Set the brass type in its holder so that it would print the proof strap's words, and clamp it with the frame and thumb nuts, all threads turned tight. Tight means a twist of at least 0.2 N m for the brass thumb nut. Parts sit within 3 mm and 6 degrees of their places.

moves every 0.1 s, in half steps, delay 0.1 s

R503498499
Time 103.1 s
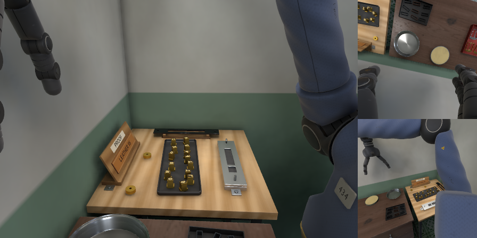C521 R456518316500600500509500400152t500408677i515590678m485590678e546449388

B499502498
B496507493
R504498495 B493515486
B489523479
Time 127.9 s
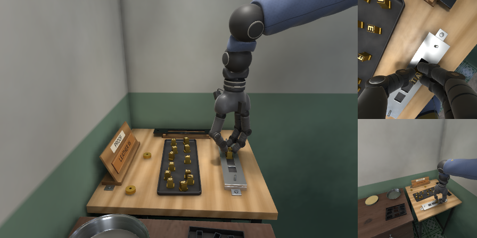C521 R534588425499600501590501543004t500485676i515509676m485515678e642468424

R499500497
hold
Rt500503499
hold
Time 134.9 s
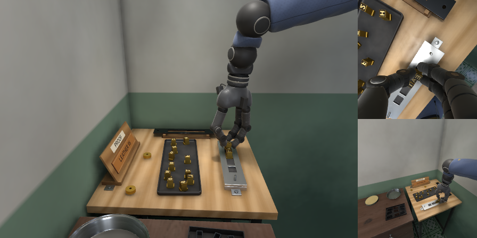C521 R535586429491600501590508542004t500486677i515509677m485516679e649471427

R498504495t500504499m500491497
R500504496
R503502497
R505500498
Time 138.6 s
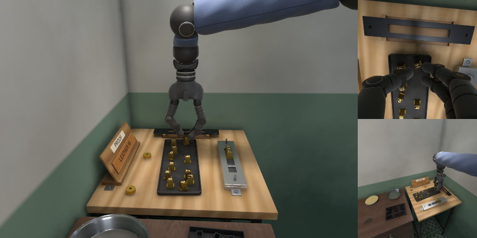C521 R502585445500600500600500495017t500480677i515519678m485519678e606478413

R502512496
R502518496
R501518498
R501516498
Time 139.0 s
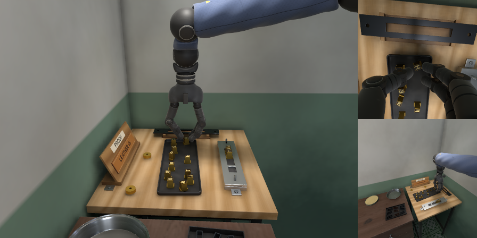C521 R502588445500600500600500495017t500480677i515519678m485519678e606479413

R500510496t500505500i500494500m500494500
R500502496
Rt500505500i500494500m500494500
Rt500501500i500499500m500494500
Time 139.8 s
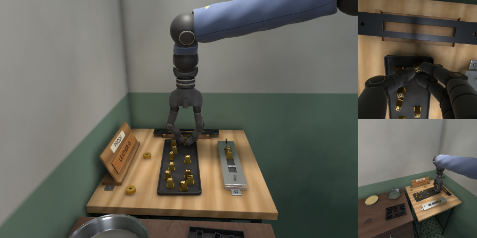C521 R502591445500600500600500495006t500483677i515515679m485509678e606481414

R502490496
R502480496
R502468496
R502458496t500503499
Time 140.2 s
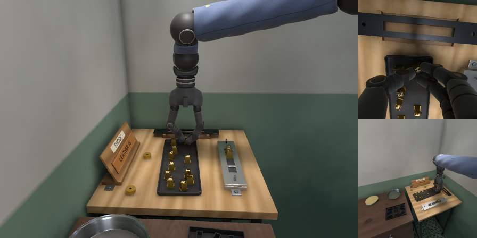C521 R502588445500600500600500495005t500485677i515515679m485509677e607479413

R510458487502504501500
R527468468501514503500
R551480446500524504500e570490534
R572492427499534508500e598496546
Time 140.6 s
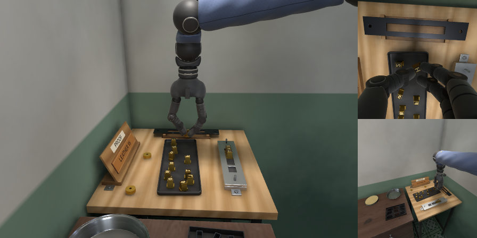C521 R505582442499600501600501491005t500485677i515515679m485509677e612476415

R582494414499540508500
R587496409496542509500e606492537
R581498411494540508500e595490527
R574498417495536506500e582500523
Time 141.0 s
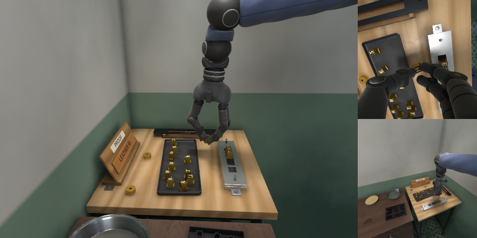C521 R523581424492600502592508461005t500485677i515515679m485509677e640472425

R556502438496526505500e557514519
R533510465495516502500e532514512
R514516484e510514507
R503514493e498516505
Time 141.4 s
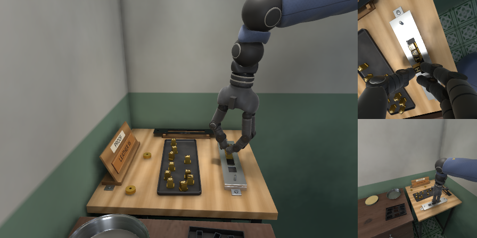C521 R533582413488599502584511446005t500485677i515515679m485509677e648473428

R500510496
hold
hold
hold
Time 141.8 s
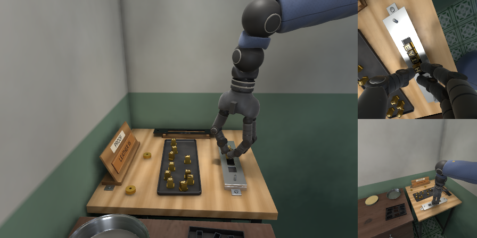C521 R534585413489599500583509446005t500485677i515515679m485509677e648475428

hold
hold
R503498499502500501500
R504502502
R502502501502502501500
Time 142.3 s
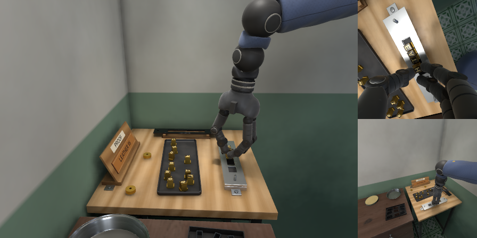C521 R534585413489599501583510446005t500485677i515515679m485509677e649475429

R501502498502502501500
R502502496
R503504499
R503502499
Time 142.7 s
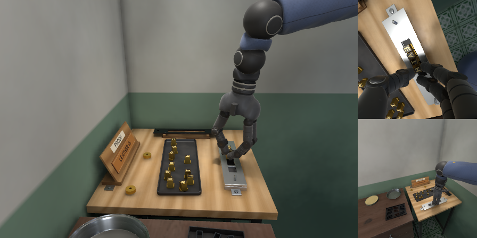C521 R534587413488599502583511445005t500485677i515515679m485509677e649476429

R503500497
R499500497500500489500
R494502499498500479500
R490504498499500478500
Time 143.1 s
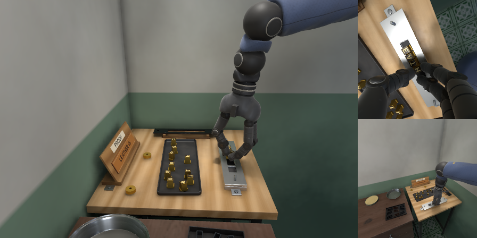C521 R534587414493600501583507445005t500485677i515515679m485509677e642475427

R494504499500500485500
R498500499501500492500
hold
hold
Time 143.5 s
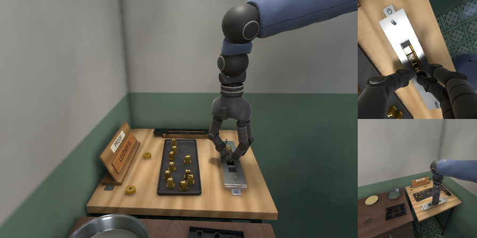C521 R533589414503600501583498445005t500485677i515515679m485509677e636474425

hold
hold
hold
Rt500502499i500497499
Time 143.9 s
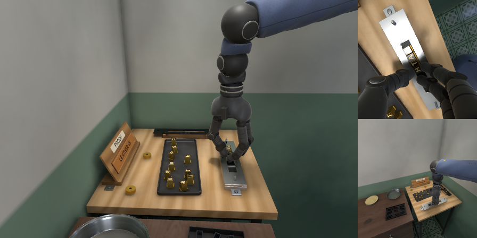C521 R533588414503600501583498445005t500485677i515515679m485509677e636474425

Rt500501500i500499500
Rt500499500i500501500m500502500
Rt500497500i500503500m500503500
Rt500496500i500504500m500505500
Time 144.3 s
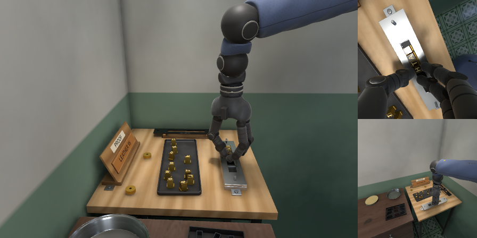C521 R533588414503600501583498445007t500484677i515516679m485510677e636474425

Rt500496500i500504500m500505500
Ri500502499m500506500
Rt500499500i500500499
R501492498m500503501e500490496
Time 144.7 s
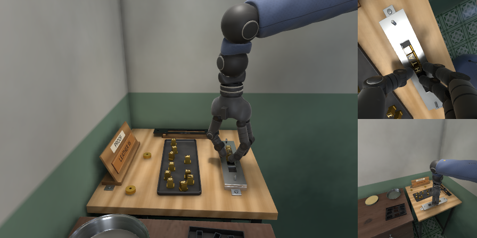C521 R533588414503600501583498445015t500480677i515520679m485515677e636474425

R501478498i500499500e497470488
R498468495500498500500e493460481
R492464490504492500500
R476474476514478498500
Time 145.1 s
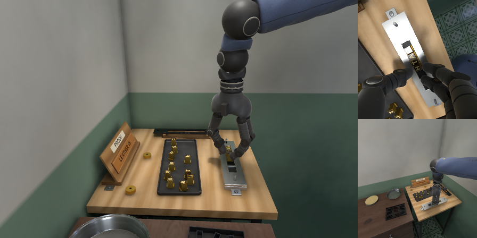C521 R533584414503600501584498446017t500480677i515519678m485518678e635466421

R450486456527458493500
R433496439538446489500
R430498436540444485500e365458409
R435498440537446481500
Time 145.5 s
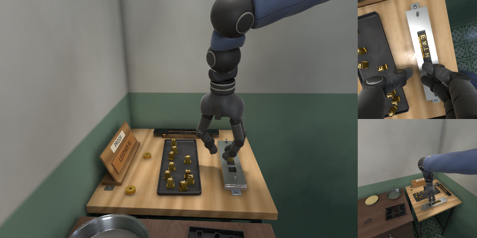C521 R524582407504598519595502470017t500480677i515519678m485518678e619460412

R439498444536448479500
R442502448532452477500
R443506450531456475500
R448508455530462476500e397516408
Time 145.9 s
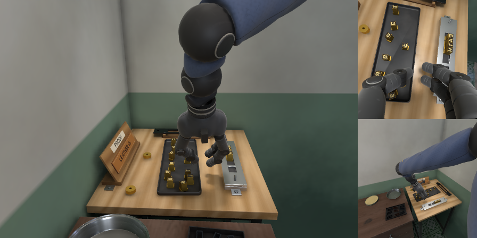C521 R509582395507587548599487510017t500480677i515519678m485518678e588454385

R466508467520476485500e429514433
R485506485510490493500e463506461
Re486500483
hold
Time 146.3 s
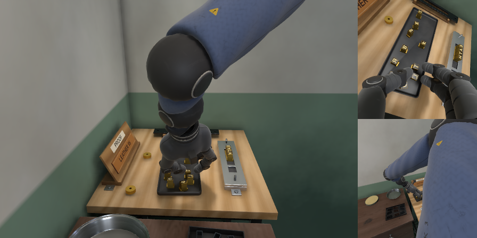C521 R503584390507580560594475523016t500480677i515519678m485518678e578454375

R501498498500500500500
hold
hold
R503504499500498500500e495500496
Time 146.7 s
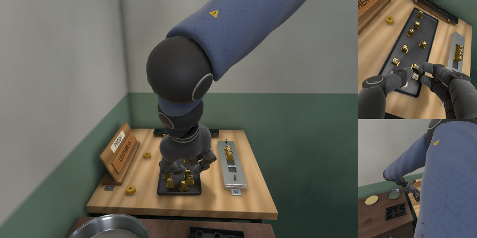C521 R503584390507580560594475523016t500480677i515519678m485518678e578454375

R504510500e493498490
R503516499500498500500e489500486
R501520498e487506485
R499518497
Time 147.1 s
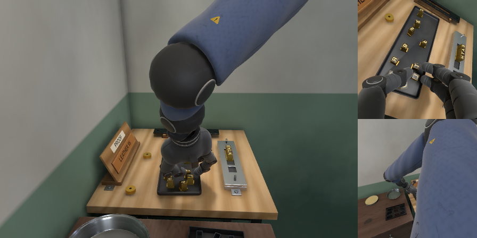C521 R503587390507580560594474524016t500480677i515519678m485518678e577453373

R501512498t500506500i500494500m500495500
hold
Rt500506500i500494500m500494500
Rt500501499i500494499m500499499
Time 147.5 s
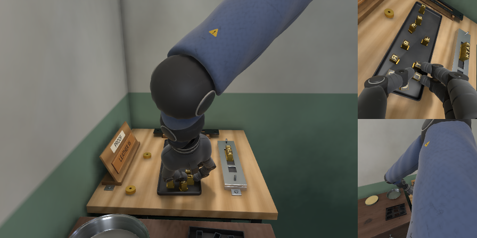C521 R503590391507580560594474524009t500483677i515515679m485515679e576454372

Rt500500499i500494499
Rt500503499i500499500m500497499
Rt500507498i500499499m500494499
Ri500499499
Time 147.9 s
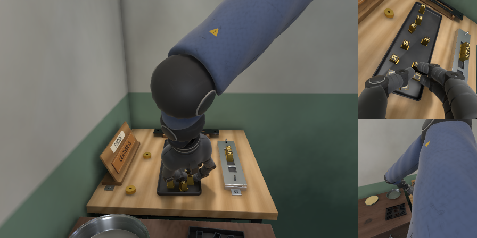C521 R503590390506580560594474524006t500484677i515509678m485515678e576454372

R499494497m500494498
R499484497t500504499
R501472498
R503460499
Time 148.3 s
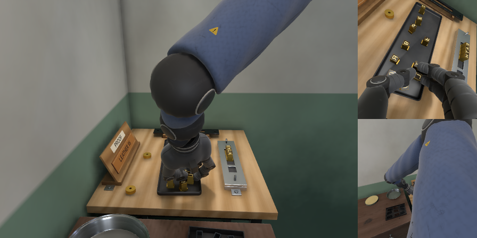C521 R503589390506580560594474524004t500486677i515509677m485516679e576453372

R505456502
R517466516501498503500
R534480537
R553490563500498504500e554486551
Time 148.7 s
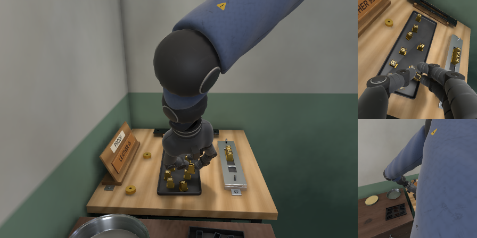C521 R506581393505580560594475525004t500486677i515509677m485516679e583448375

R566494582501498507500e572484565
R574496590501498507500e583490574
R575496591501496507500e589494575
R574496590501496507500e594496573
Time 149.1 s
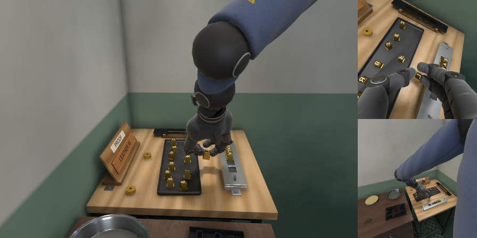C521 R517581409501580560594479526004t500486677i515509677m485516679e596445386

R572496585501498507500e596508574
R562498572499498506500e595532582
R545502555500498504500e575536568
R525508531e536528538
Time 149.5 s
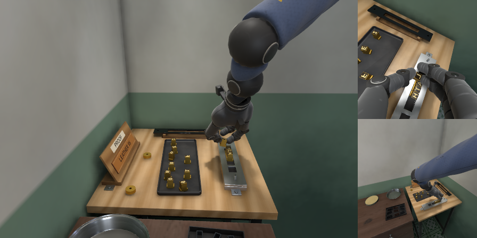C521 R532581427495580560594484528004t500486677i515509677m485516679e617446402

R509512509
R501512498
R501508498
hold
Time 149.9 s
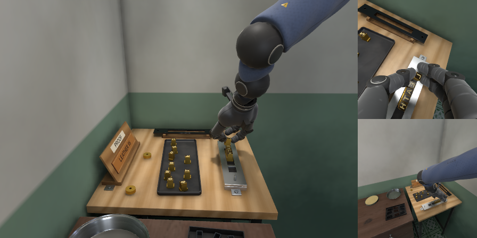C521 R535584432494580560594485529004t500486677i515509677m485516679e621449407

hold
hold
R500498496
hold
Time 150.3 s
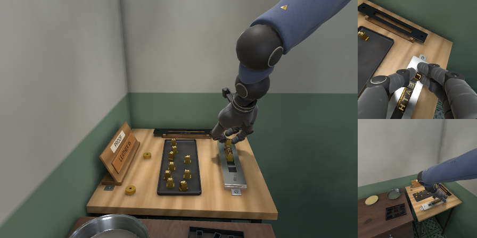C521 R536584432495580560595485529004t500486677i515509677m485516679e621450407

hold
hold
R500496496
hold
hold
